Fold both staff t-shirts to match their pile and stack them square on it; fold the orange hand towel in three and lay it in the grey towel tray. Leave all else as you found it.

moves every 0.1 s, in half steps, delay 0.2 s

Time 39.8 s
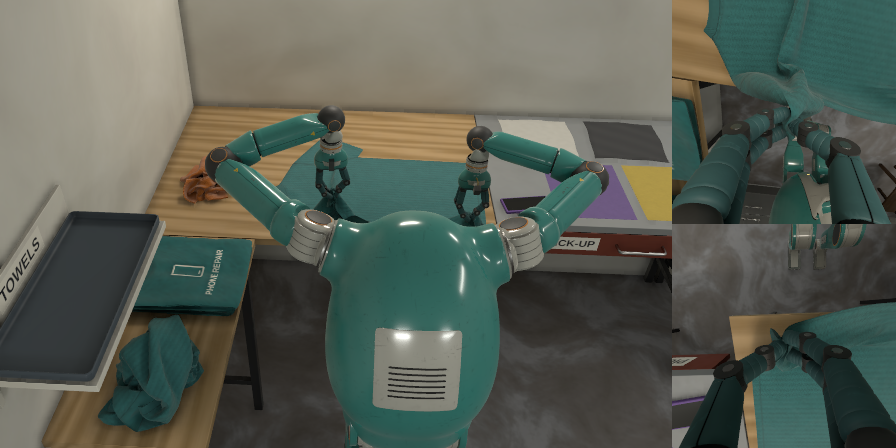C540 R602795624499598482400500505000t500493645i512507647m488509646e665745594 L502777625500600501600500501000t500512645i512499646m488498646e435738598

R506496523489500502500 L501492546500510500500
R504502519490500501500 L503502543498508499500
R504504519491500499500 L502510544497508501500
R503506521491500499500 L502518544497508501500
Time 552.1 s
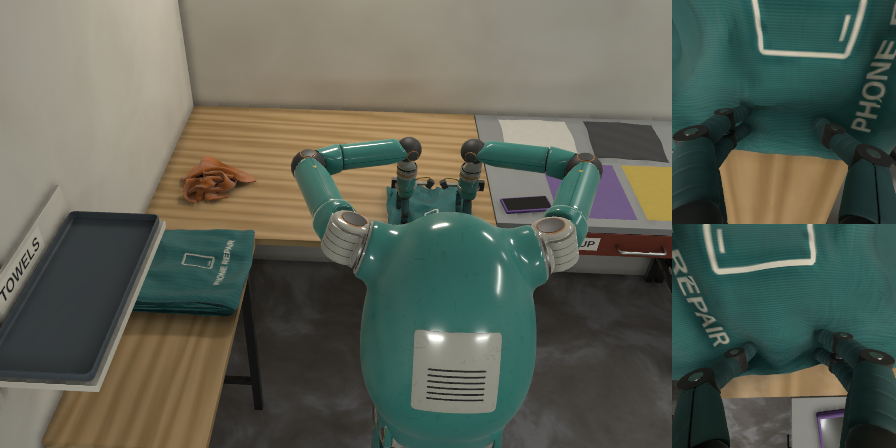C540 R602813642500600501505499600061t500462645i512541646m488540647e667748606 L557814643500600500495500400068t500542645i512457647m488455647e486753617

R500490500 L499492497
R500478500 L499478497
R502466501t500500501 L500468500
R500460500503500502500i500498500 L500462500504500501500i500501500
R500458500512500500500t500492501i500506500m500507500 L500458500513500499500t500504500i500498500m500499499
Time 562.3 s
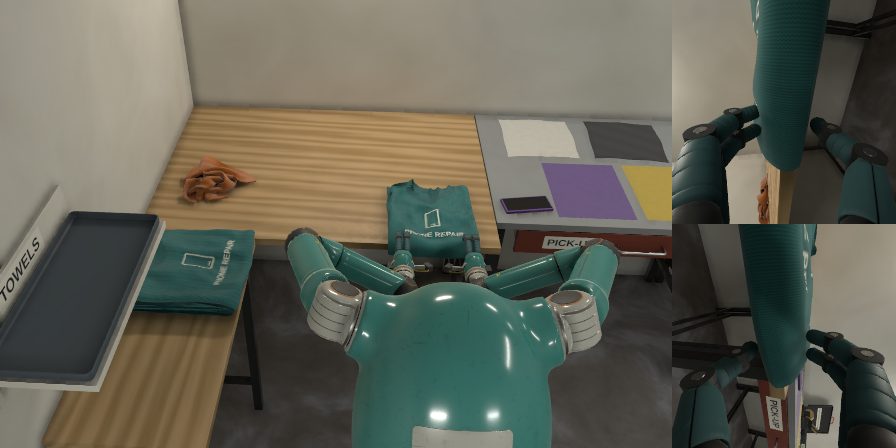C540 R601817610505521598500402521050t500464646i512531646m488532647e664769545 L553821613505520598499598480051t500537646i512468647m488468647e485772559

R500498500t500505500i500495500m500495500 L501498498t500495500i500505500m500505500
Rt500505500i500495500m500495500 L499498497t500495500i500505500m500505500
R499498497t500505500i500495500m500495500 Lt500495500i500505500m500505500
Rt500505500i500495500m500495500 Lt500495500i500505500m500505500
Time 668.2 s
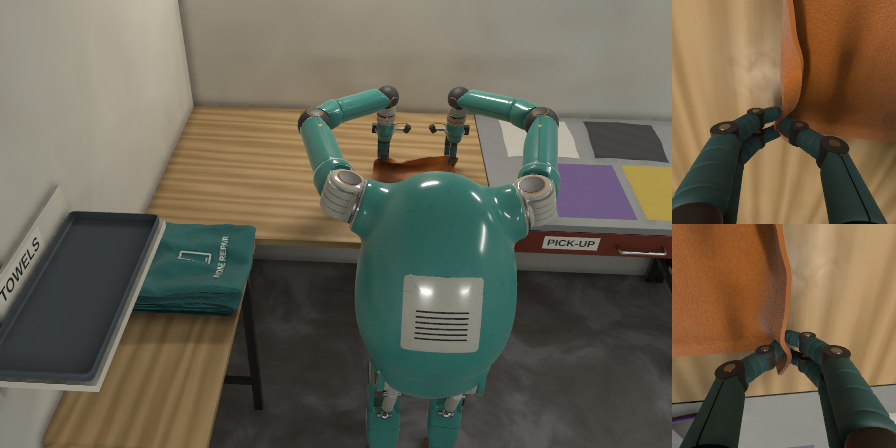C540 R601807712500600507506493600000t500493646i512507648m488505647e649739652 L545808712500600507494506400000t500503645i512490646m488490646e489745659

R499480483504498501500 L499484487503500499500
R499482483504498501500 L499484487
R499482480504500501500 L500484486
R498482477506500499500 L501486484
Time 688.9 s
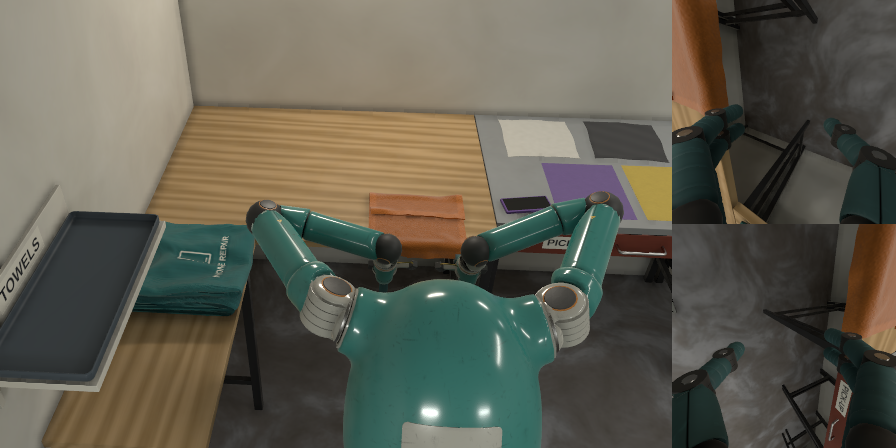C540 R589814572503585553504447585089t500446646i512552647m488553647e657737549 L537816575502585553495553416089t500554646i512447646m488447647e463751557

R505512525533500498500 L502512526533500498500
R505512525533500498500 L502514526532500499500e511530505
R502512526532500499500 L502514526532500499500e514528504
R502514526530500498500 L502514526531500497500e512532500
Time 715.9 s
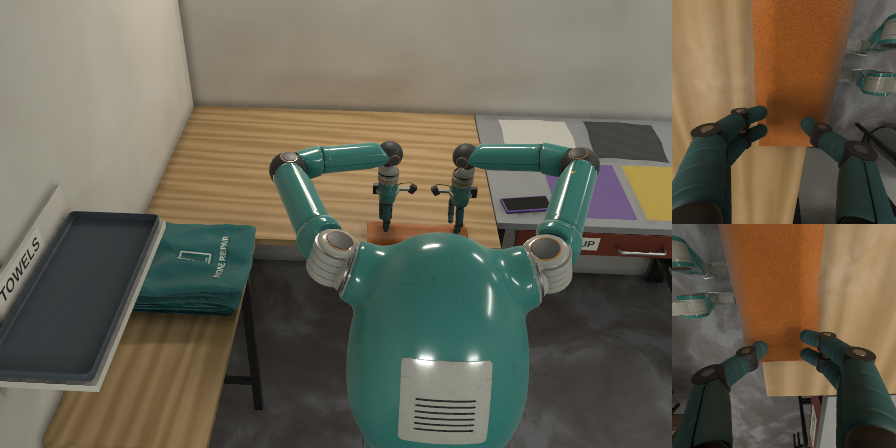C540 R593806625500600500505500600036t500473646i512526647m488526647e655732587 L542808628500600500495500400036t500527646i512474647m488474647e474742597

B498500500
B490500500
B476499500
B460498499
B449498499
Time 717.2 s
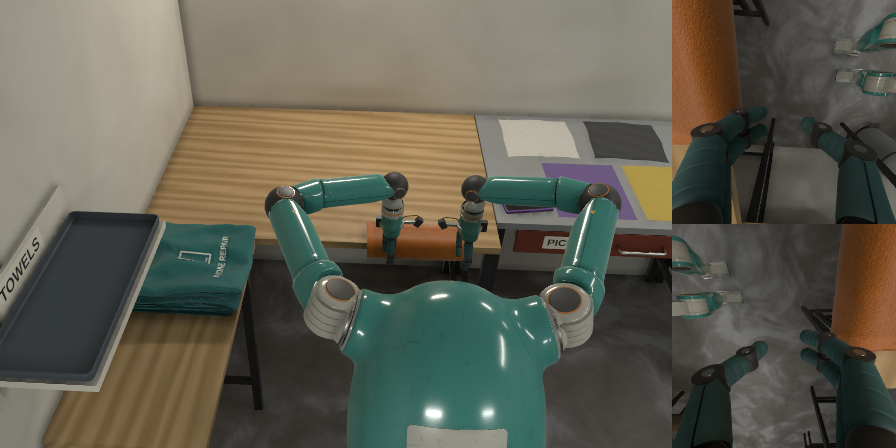C540 R593806588500600500506500600036t500473646i512526647m488526647e655732550 L542808591500600500495500400036t500527646i512474647m488474647e474742561

hold
hold
R500500500
hold
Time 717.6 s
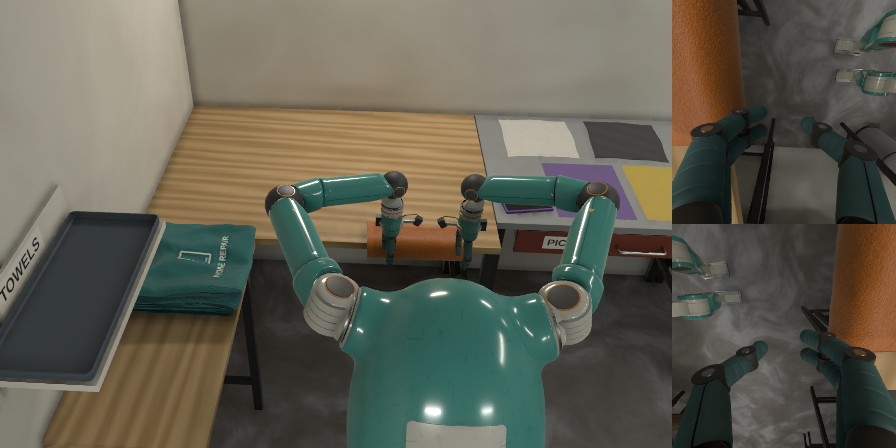C540 R593806589500600500506500600036t500473646i512526647m488526647e655732551 L542808592500600500495500400036t500527646i512474647m488474647e474742561

hold
hold
R498502499507500500500t500496500i500504500m500504500 L498502499507500500500t500505500i500495500m500495500
R495506497514500500500t500487500i500513500m500512500 L498506499514500500500t500513500i500487500m500487500
R493506496518500498500t500483500i500517500m500516500 L498508496518500498500t500516500i500484500m500484500
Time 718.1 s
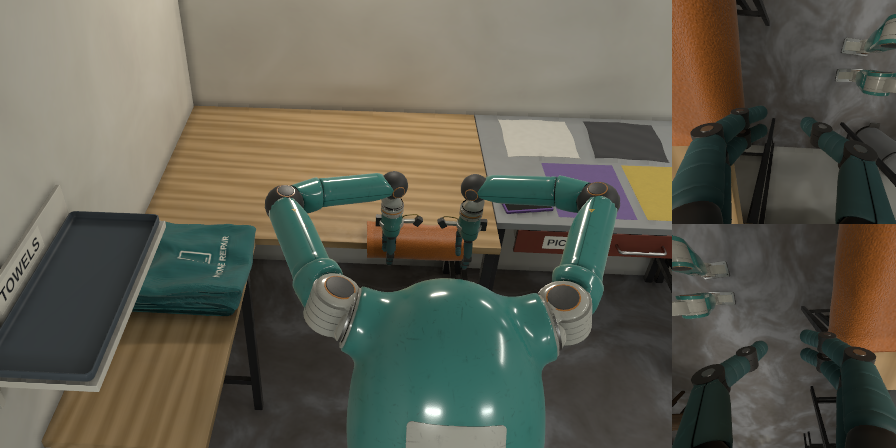C540 R593807589500600502506498600037t500473646i512526647m488527647e656731551 L542808592500600502495502400037t500528646i512473647m488473647e474742561

R492506497520500499500 L497508493520500499500
R492508497523500498500 L496508495523500498500
R493510496524500499500 L498510496524500499500
R493510496524500499500 L498510496524500499500
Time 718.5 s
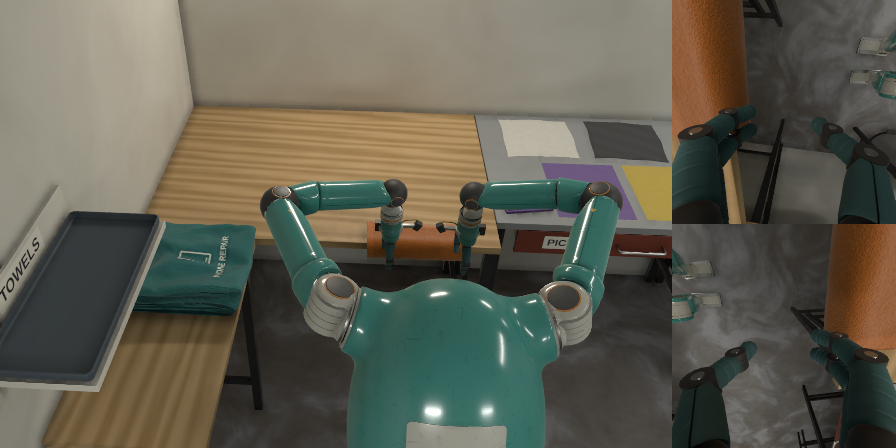C540 R591808589501599515506485599066t500457646i512541647m488541647e657730550 L542810591501599515495515401066t500542646i512459647m488459647e470741560

R495510497526500498500 L498510496527500499500
R492510497527500499500 L497510498528500497500
R492510497527498499500e493502503 L498512496528500497500
R493512496530498498500e491504506 L498512496530500498500e498508499
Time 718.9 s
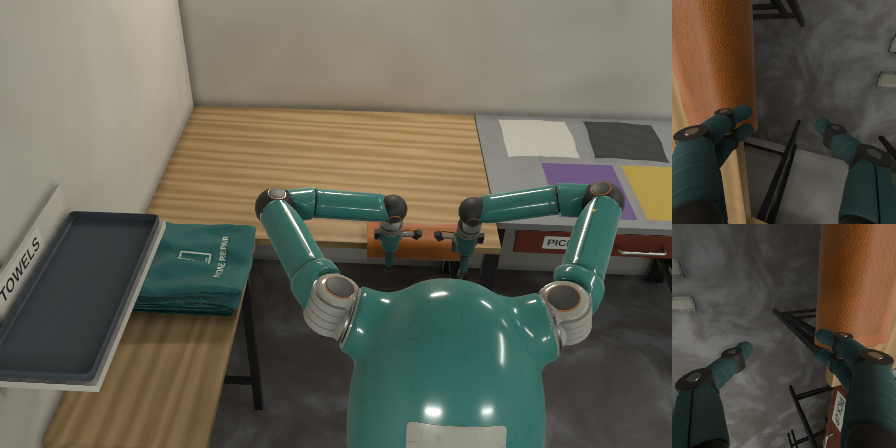C540 R590810588502594534505466594069t500456646i512543647m488542647e657731550 L541812591502594534495534406069t500544646i512457647m488458647e467743558

R495510497530500498500 L498512496532500499500
R495510497530500498500 L501510498532500499500
R496514495531500497500 L499516497530500498500
R497512498533500498500 L499514497530500498500
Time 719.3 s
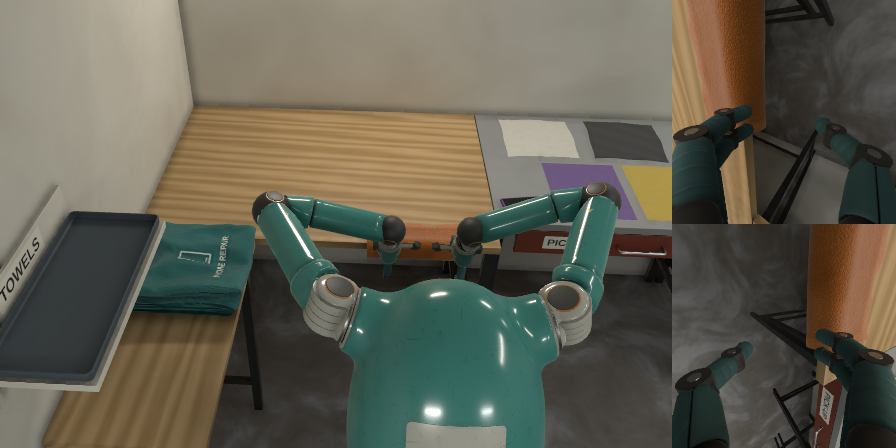C540 R589812588503583556504444583070t500456646i512543647m488542647e655733551 L541814591503583556496556418069t500544646i512457647m488457647e467746558

R498512499533500498500 L499512497532500499500
R500512500532500499500e480532513 L501514498532500499500
R499512502530500498500 L502514501533500498500
R499510504530500498500 L501512503531500497500e515534503
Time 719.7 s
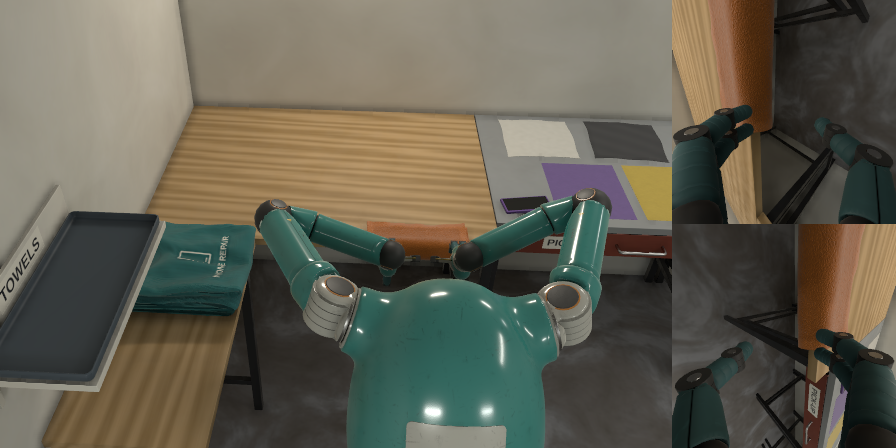C540 R588814588504567574504426567070t500456646i512543647m488542647e651740554 L541817591503568574496574433069t500544646i512457647m488457647e469754559

R501510506530500498500 L498512506530500498500
R500510507528498497500 L500512507529500500500
R502512508528500497500 L500512507527500499500
R501510510527500499500e478534507 L502510508526500498500
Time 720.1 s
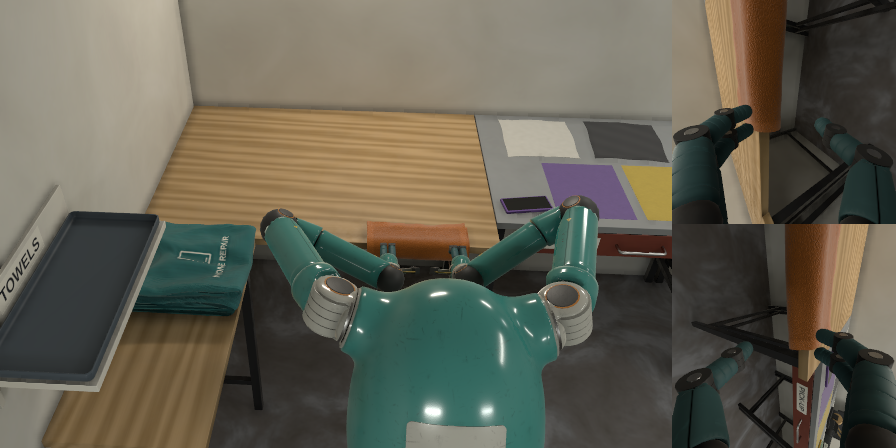C540 R588816589505552585503414552070t500456646i512543647m488542647e647748556 L541819592504552586498586449069t500544646i512457647m488457647e472762560

R501510510524500499500e477530506 L501510510524500499500
R501508510523500498500 L501510510524500499500
R501508510520500499500 L501508510523500498500
R501508510520500499500 L502510508520500499500e513518502
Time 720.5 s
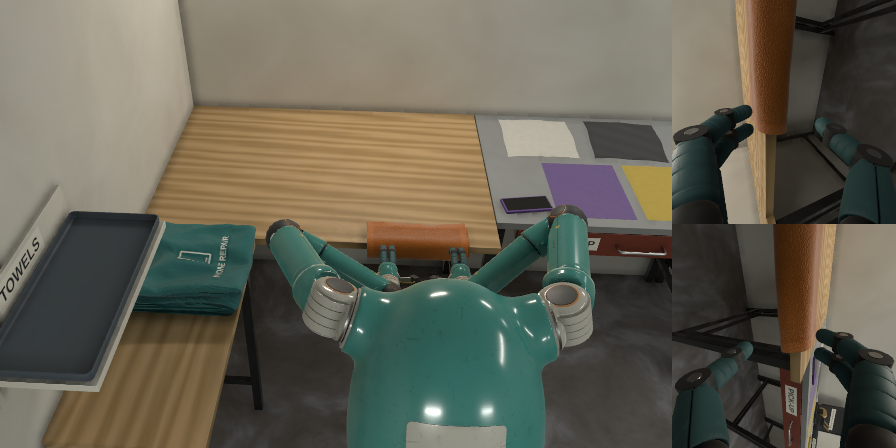C540 R588817592505534594502406534070t500456646i512543647m488542647e643755557 L541821594505534594498594466069t500544646i512457647m488457647e474769559

R500506507517500499500 L500508507517500499500
R501504503510500499500
L499502502
hold
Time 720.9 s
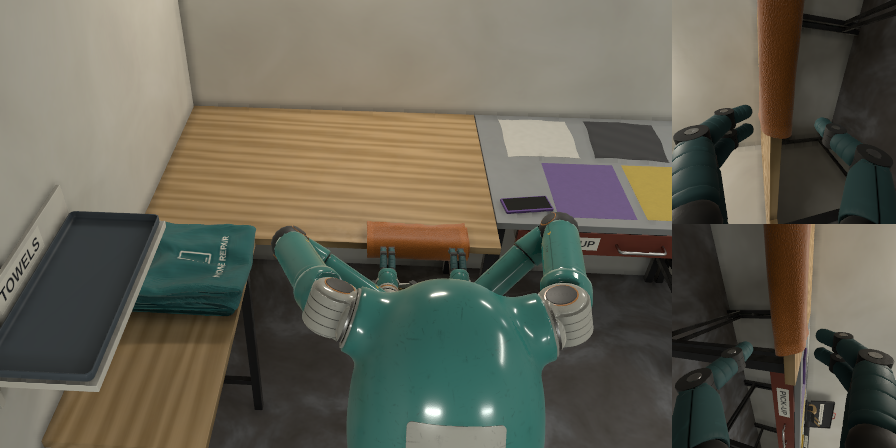C540 R589818593505521598501402521070t500456646i512543647m488542647e640760558 L541822596505521598499598479069t500544646i512457647m488457647e477772559

hold
R499504509t500496500i500504500m500505500 L500502507t500504500i500496500m500496500
R501506517t500495500i500505500m500506500 L502504516t500506500i500495500m500495500
R503506521 L500506522t500505500i500495500m500495500
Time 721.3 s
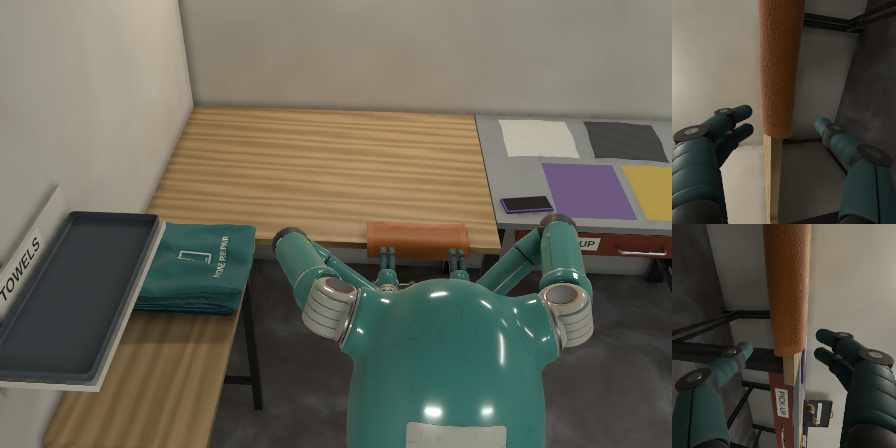C540 R588819594505521598501402521071t500455646i512543647m488543647e640760558 L541822596505521598499598479070t500544646i512457647m488457647e477772559

R502508523e499494502 L501508524
R502508526e497496501 L501508524
R500506529e500496500 L501506527
R502504530e500494500 L502502530502502501500
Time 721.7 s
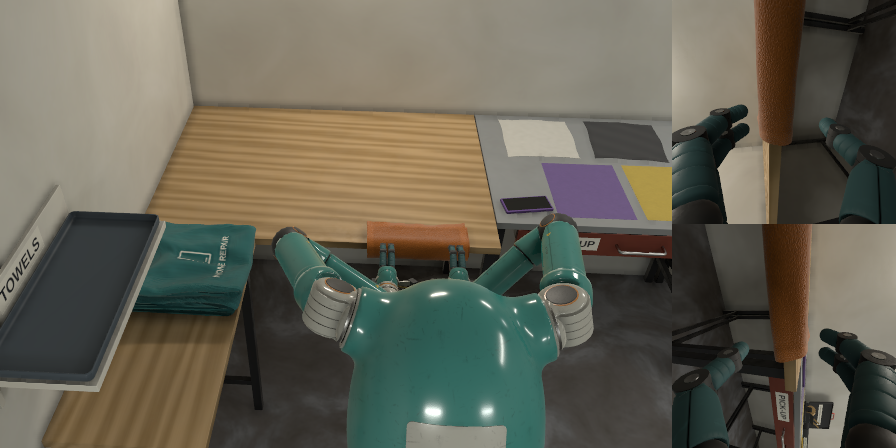C540 R589820600505521598501402521079t500451646i512547647m488548647e640759558 L541824602505521598499598479079t500549646i512452647m488452647e477772559

R502502530 L503502531
R502502530 L501502532500500500500
R502500530 L502500530
R503500531 L502498530e504488505
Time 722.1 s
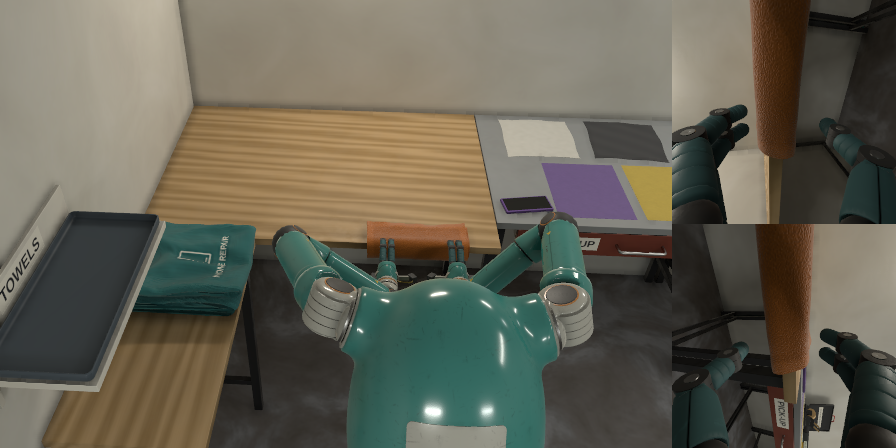C540 R589821606505521598501402521079t500451646i512547647m488548647e640758558 L542825608505520598499598480079t500549646i512452647m488452647e477771560

R502498530 L502498530e506486506
R501498527 L501496527
R502498526 L501496524
R502496523e499488502 L502496523
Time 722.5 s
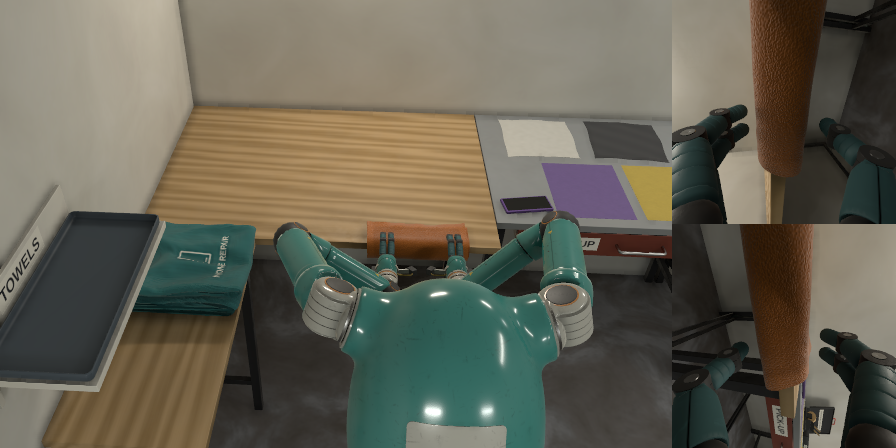C540 R589820612505521598501402521079t500451646i512547647m488548647e641757558 L542824614505520598499598480079t500549646i512452647m488452647e478769560

R500496519 L501498520
R499498509 L501498510
R501500503
hold
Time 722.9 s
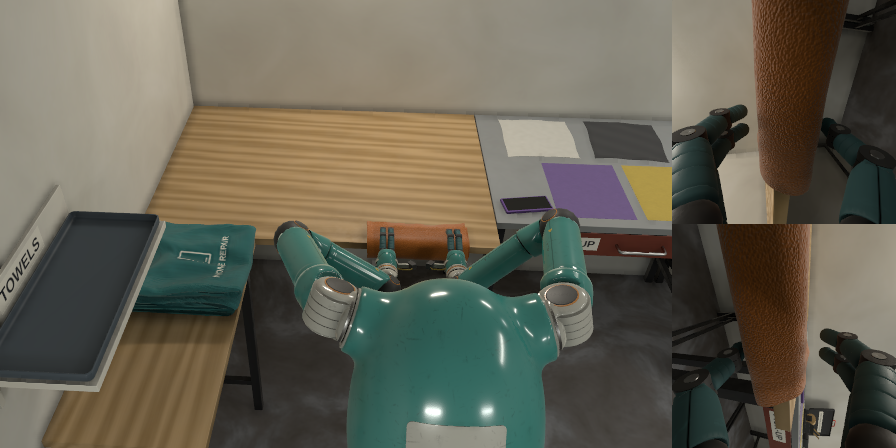C540 R589820616505521598501402521079t500451646i512547647m488548647e640756558 L542824618505521598499598479079t500549646i512452647m488452647e478768561

hold
Rt500505500i500497500m500497500 L500498500t500495500i500504500m500504500
R499498497t500506500i500496500m500496500 Lt500494500i500505500m500505500
R501496496 L499496497
R499494497i500496500m500496500 L499496497i500505500m500505500
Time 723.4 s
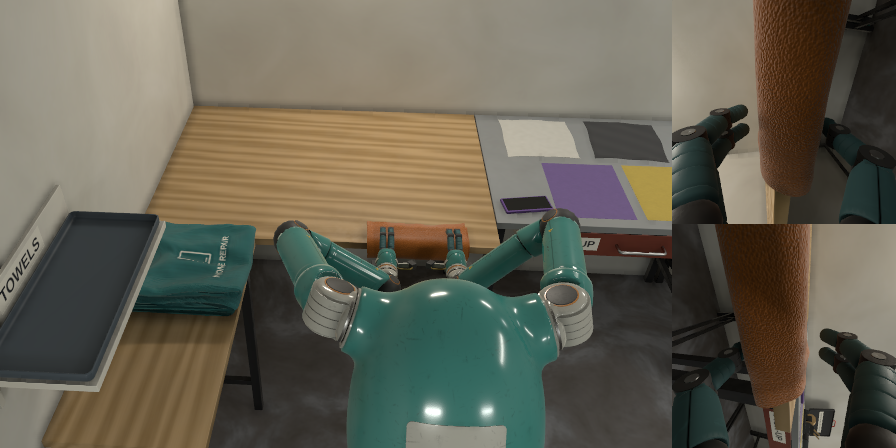C540 R590820616505521598501402521074t500454646i512546647m488546647e641756558 L542823618505521598499598479074t500546646i512455647m488455647e478768561

R499496497t500504500i500496500m500495500 L499496497t500496500i500505500m500505500
R499496497i500496500 L499496497t500496500i500505500m500505500
R501496496t500504500i500495500m500495500 L501496496t500496500i500505500m500505500
R499496494t500505500i500495500m500495500 L501496496t500495500i500505500m500505500
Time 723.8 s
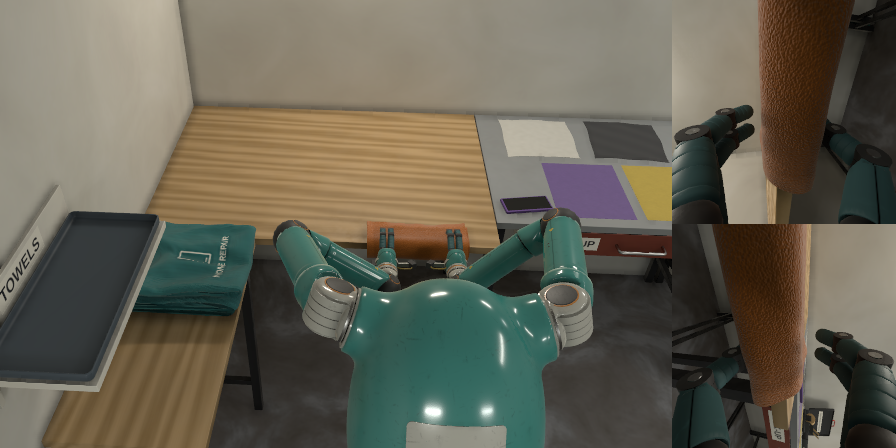C540 R590819615505521598501402521065t500459646i512541647m488541647e641755558 L542822618505521598499598480064t500541646i512460647m488460647e477768561

R500496493t500505500i500495500m500495500 L500496493t500495500i500505500m500505500
R500496493t500505500i500495500m500495500 L500496493t500495500i500505500m500505500
R500494493t500505500i500495500m500495500 L500494493t500495500i500505500m500505500
R500494493t500505500i500494500m500495500 L500494493t500495500i500505500m500505500
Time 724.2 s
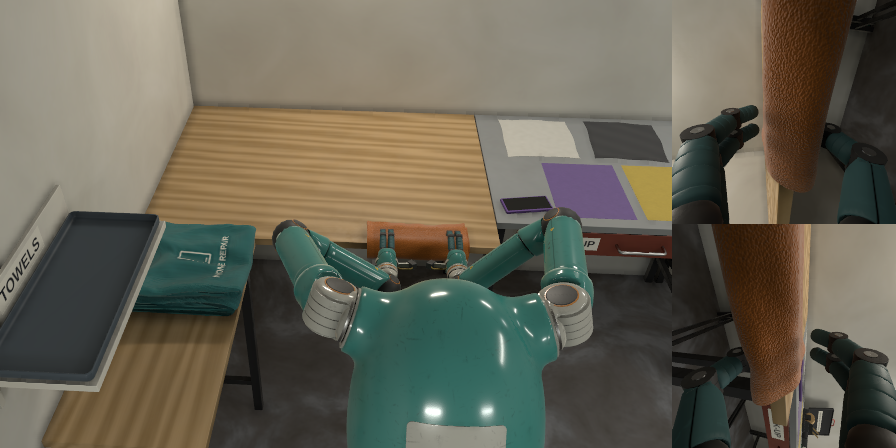C540 R590818614505521598501402521055t500464646i512536647m488536647e642755558 L542821616505521598499598479053t500536646i512465647m488465647e477767561

R499496494t500506500i500494500m500495500 L500494493t500495500i500505500m500505500
R499496494t500506500i500494500m500494500 L499496494t500495500i500505500m500505500
R499494494t500506500i500494500m500494500 L499496497t500495500i500505500m500506500
R499494497t500506500i500494500m500494500 L499494497t500494500i500505500m500506500
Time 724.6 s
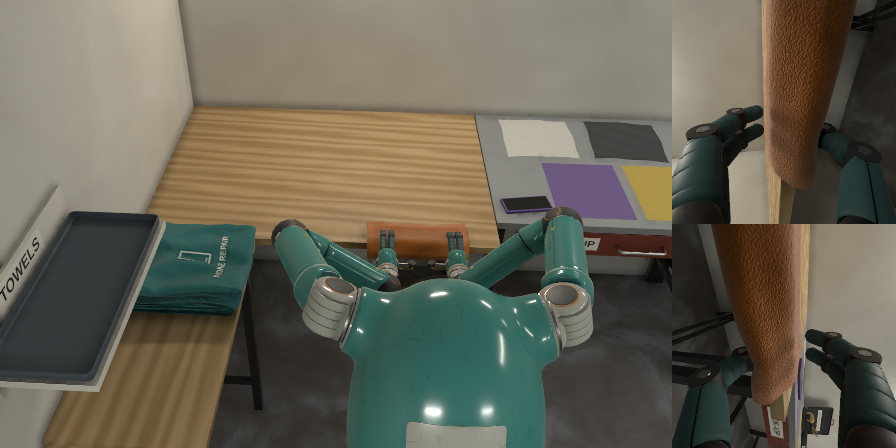C540 R589817612505521598501402521041t500471646i512529647m488530647e642755558 L542820615505521598499598479041t500530646i512471647m488472647e476767560

R501494498t500506500i500494500m500494500 L499494497t500500499i500505500m500506500e502490504
R501494498t500506500i500494500m500494500 L499494497t500502500i500505500m500506500
R501494498t500506500i500494500m500494500 L501496498i500505500m500506500
Rt500506500i500494500m500494500 L500496500i500505500m500506500
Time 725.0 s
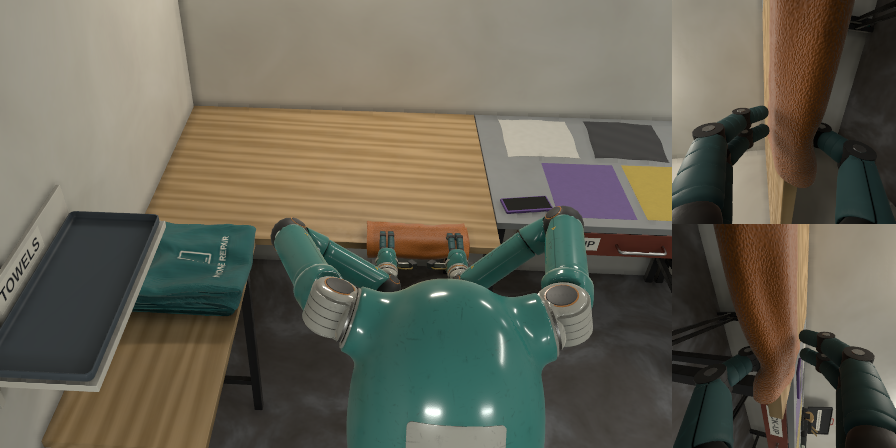C540 R589815612505521598501402521027t500478646i512522647m488523647e642754558 L542819614505521598499598479033t500529645i512477647m488478647e477766561

R498496499t500506500i500494500m500494500e494492501 L499496497i500505500m500506500
R498496499t500506500i500494500m500494500 L499494497i500505500m500506500
R499496497t500506500i500494500m500494500 Li500505500m500506500
Rt500506499i500494499m500494499 L501498498i500505500m500506500
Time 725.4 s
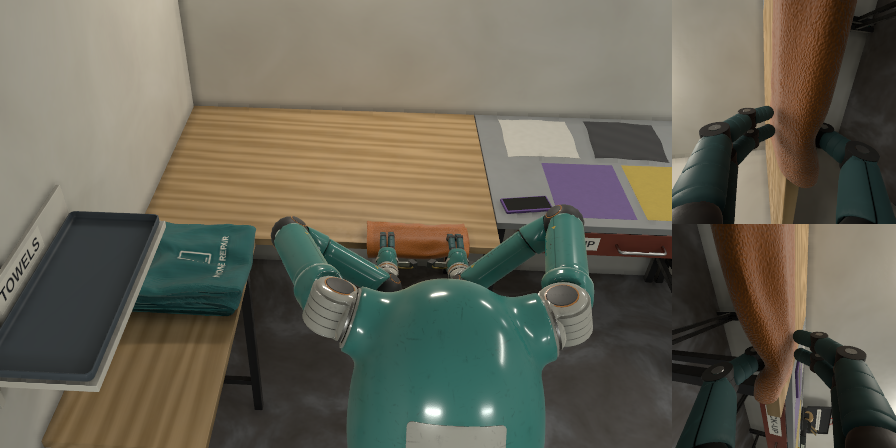C540 R589814611505521598501402521016t500484646i512516647m488517647e642752558 L542818614505520598499598480029t500529646i512482647m488484647e476765561

R501498498t500506499i500493499m500494499 Li500505500m500506500
Rt500506499i500494499m500494499 L498500499i500505500m500506500
Ri500494500m500494500 Li500505500m500506500
Rt500501499i500493499 Li500506500m500507499
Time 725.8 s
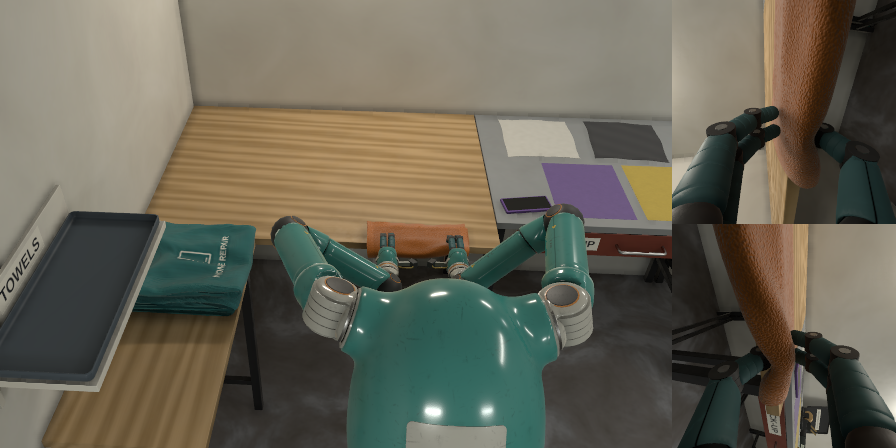C540 R589814611505521598501402521007t500488646i512512647m488513647e642752558 L542818614505520598499598480023t500530646i512487647m488490647e476765561

Rt500501499i500492499m500493499 L501498498i500506500m500507499
Ri500491499m500492499 Li500506500m500507499
R500498500i500492499m500492499 Li500506499
Rt500503499i500492499m500492499 Li500507499
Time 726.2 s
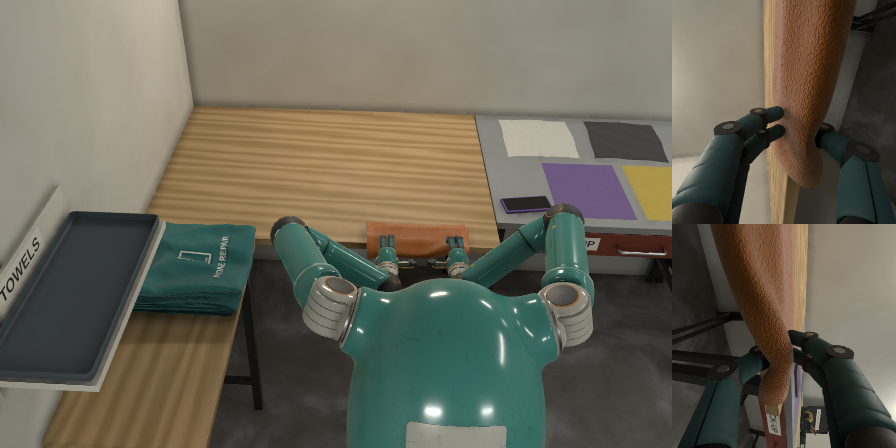C540 R589814611505521598501402521006t500486647i512508648m488510648e642752558 L542818613505521598499598480018t500530646i512493647m488496648e476765561

Rt500508497i500492497m500493497 Lt500493498i500505497m500506497
Rt500519492i500485493m500486493 Lt500483495i500511494m500513493
Rt500528486i500479488m500479489 Lt500474491i500517490m500520489
Rt500530484i500477487m500477488 Lt500477491i500518490m500519489
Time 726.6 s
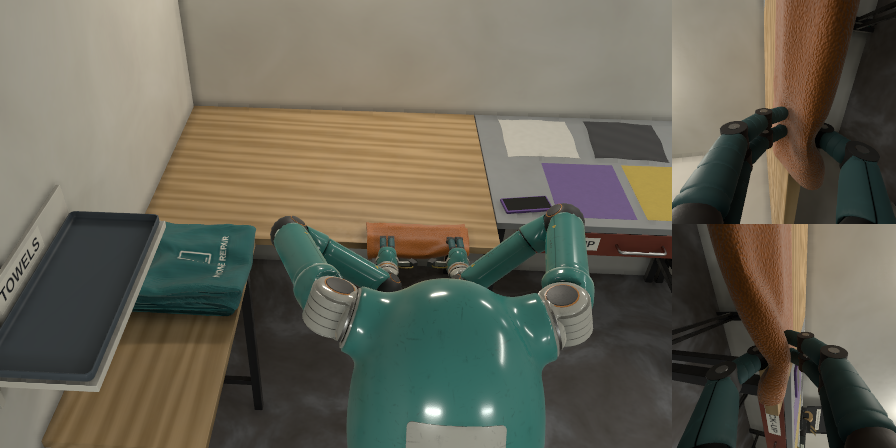C540 R589814611505521598501402521005t500485647i512506649m488507648e642752558 L542817613505520598499598480008t500524644i512498646m488499646e476765561

Lm500519490
L499502502t500480492
Li500517491
R500492500 L499494502
R499480502 L501482503497500501500
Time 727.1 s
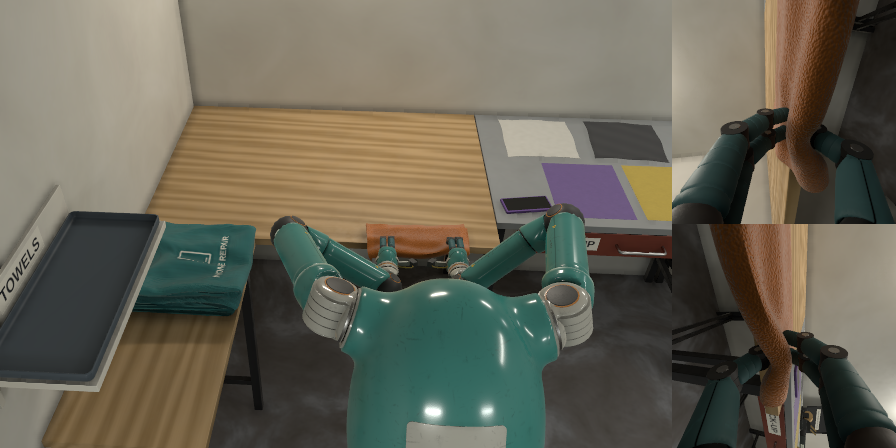C540 R589814611505521598501402521003t500486646i512505648m488507648e642752558 L542817613505520598499598480002t500520644i512499645m488501646e476765561

R499468504 L499470504i500517491
R498464506498500499500e508468498 L499464504498500499500i500517491
R501460506e507464497 L499460504
R501458506e509462497 L499456504498500499500
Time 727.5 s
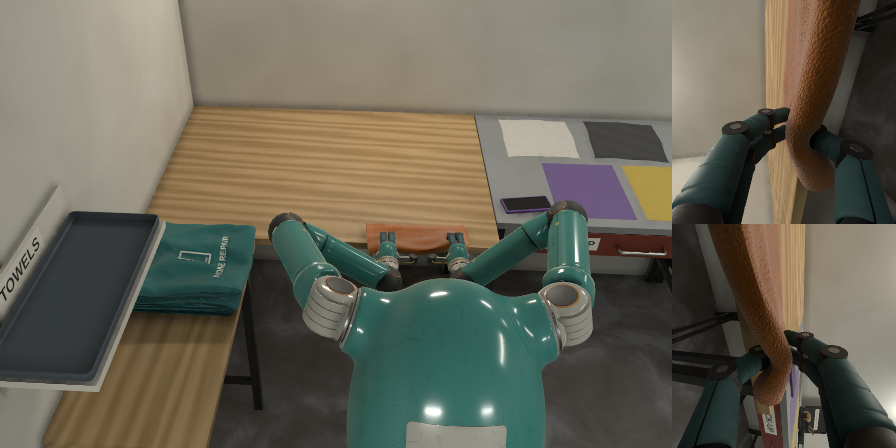C540 R589807612505522597501402522003t500486646i512505648m488507648e644748557 L542811614505522597499598478002t500520644i512500645m488501646e474761561

R499456504e511466495 L501456503t500480491
R499454504498500499500e512464493 L501454503497498501500
R499450504e513460492 L501450503
R501450503497500501500e511462491 L499450502
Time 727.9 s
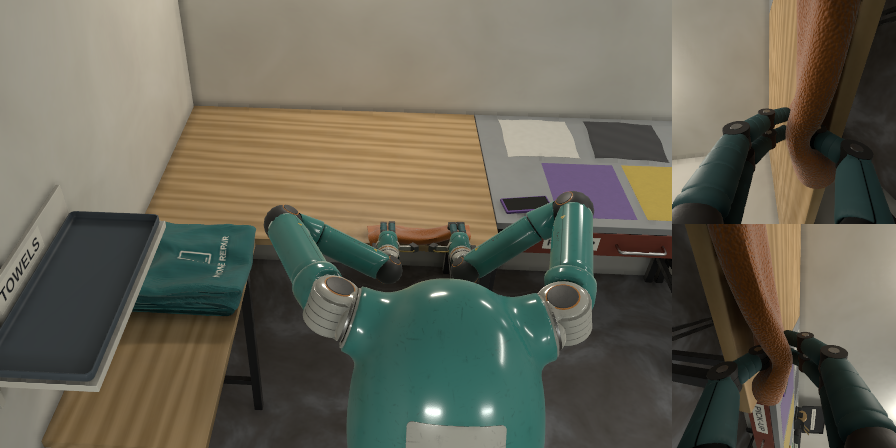C540 R589797613505522597500403522003t500486646i512505648m488507648e646740556 L542801615505523597499597477002t500520644i512500645m488501646e472754561

R499448504e509460489 L499446502499500502500
R501446503 L501446503497500501500
R501444503498500499500 L501442503
R501446503 L499446502e489462495
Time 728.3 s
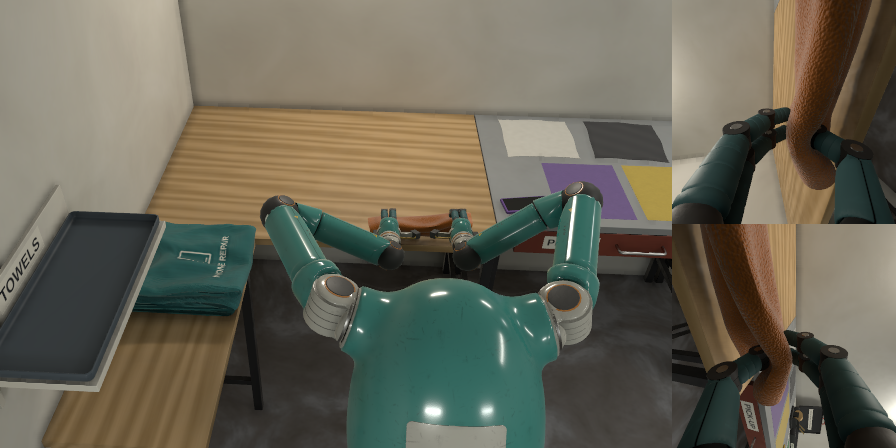C540 R589787613505523597501403523003t500486646i512505648m488507648e648732554 L542790615505524597499597476002t500520644i512500645m488501646e471746560

R499440504497500501500e513460484 L499440502497500501500e490456493
R499440504e510458481 L500440500e488456490
R498436503m500478488e508454481 L502436501498500499500
R501444503497500501500e510462481 L501442503
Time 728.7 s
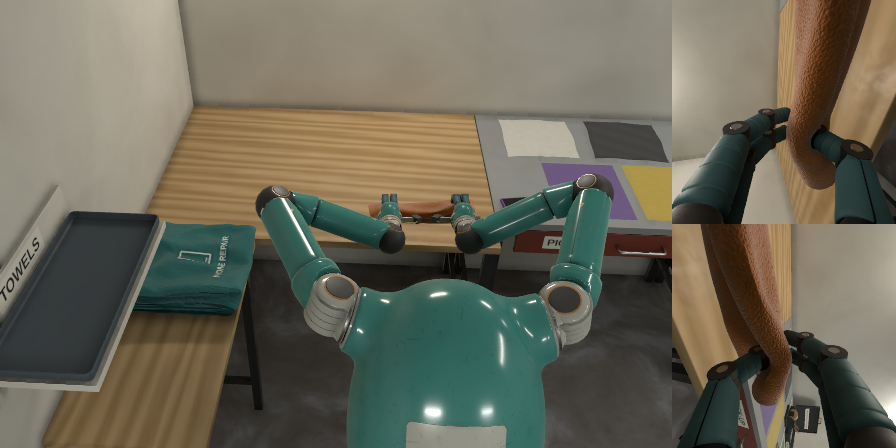C540 R589773614505525597501403525003t500486647i512505648m488506648e651723550 L542777615505526596499596474002t500520644i512500645m488501646e468738558

R501442503e512462479 L501440503497500501500
R501440503497500501500 L499438502
R498442503 L499442502497500501500
R499440504498500499500 L499442502
